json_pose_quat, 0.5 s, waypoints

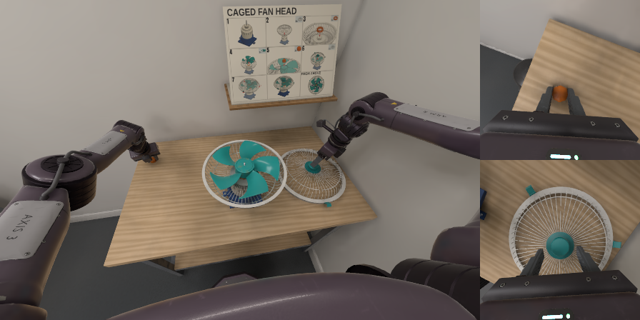R 527 -429 106, 16 11 -98, 56 -83 0, 65. L 744 334 16, 38 10 -92, 26 -96 0, 29. Base. Head -10 49. Camera 134 -15 631, 65 -11 -76, -17 -99 0
{"right": {"position": [0.527, -0.429, 0.106], "rotation": [0.030, -0.951, -0.293, -0.096], "gripper": 0.065}, "left": {"position": [0.744, 0.334, 0.016], "rotation": [0.027, -0.971, -0.130, -0.200], "gripper": 0.029}, "base": [0.000, 0.000, 0.000], "head": [-0.173, 0.851]}

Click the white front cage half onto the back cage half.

{"left": {"position": [0.663, 0.205, 0.136], "rotation": [-0.007, -0.983, 0.064, -0.172], "gripper": 0.000}}
